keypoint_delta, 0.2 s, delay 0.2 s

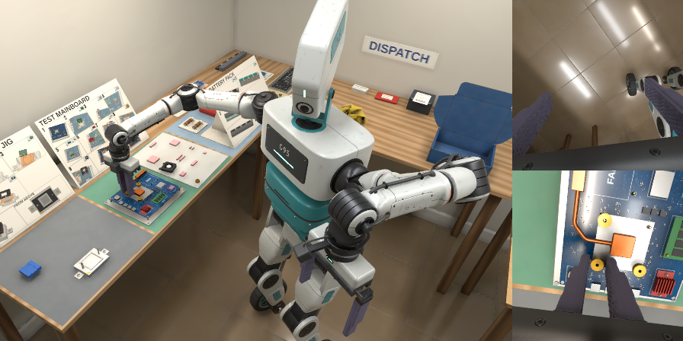R -432 1092 1158, 0 100 0, 88 0 -47, 23. L 181 731 471, 0 100 0, -54 0 84, 128. Base. Camera 1146, 3 64 77, 100 -5 0

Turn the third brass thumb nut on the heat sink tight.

R499499500500500463503500538 L500500500 B500500500
